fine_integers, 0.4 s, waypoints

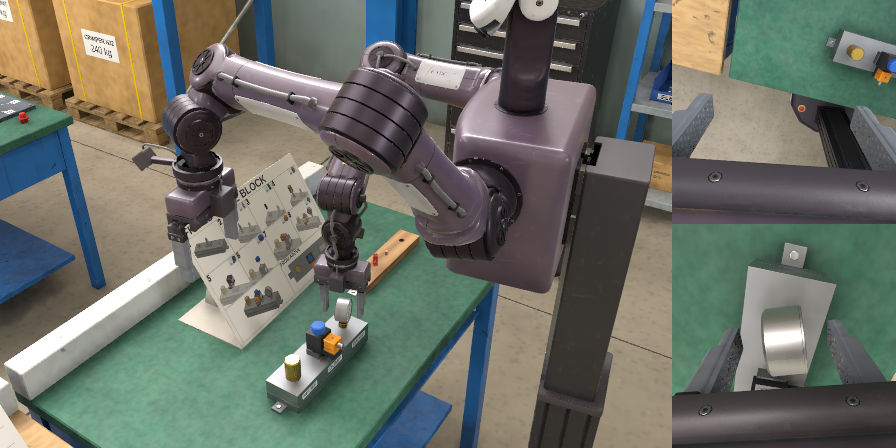R 376 -18 101, 0 0 -100, -99 -12 0, 67. L 428 343 469, 0 0 -100, 0 -100 0, 110. Base. Camera -108 1040 1064, 36 -76 -54, -91 -41 -2
37565,-1824,10120,23461,-20871,74,6739,42841,34269,46865,31412,-3,-28,11000,0,0,0

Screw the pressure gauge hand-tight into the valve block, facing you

37588,-1839,10150,23802,-20428,-30,2739,42832,34280,46874,31419,-2,-36,11000,1,9,-4
